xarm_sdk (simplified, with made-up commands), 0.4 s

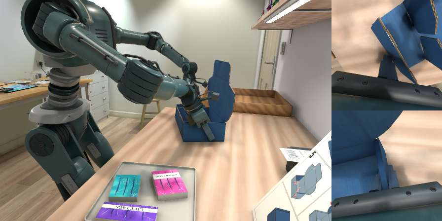R 522 -107 23, 52 2 -86, 4 -100 0, 10. L 478 213 33, 2 -9 -100, -68 -74 6, 0. Base. Camera 333 -883 345, 2 96 -28, 100 -2 2
right.set_servo_cartesian([521.9, -107.1, 23.5, 179.9, -31.0, 2.2])
right.set_gripper_position(73)
left.set_servo_cartesian([478.3, 213.0, 33.1, 176.8, -4.2, -42.3])
left.set_gripper_position(0)
base.move(0.0, 0.0, 0.0)

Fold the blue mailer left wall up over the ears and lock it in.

right.set_servo_cartesian([521.5, -108.7, 1.9, 179.3, -31.9, 1.9])
right.set_gripper_position(64)
left.set_servo_cartesian([480.2, 208.1, 16.4, 180.2, -0.5, -42.5])
left.set_gripper_position(1)
base.move(0.0, 0.1, 0.0)
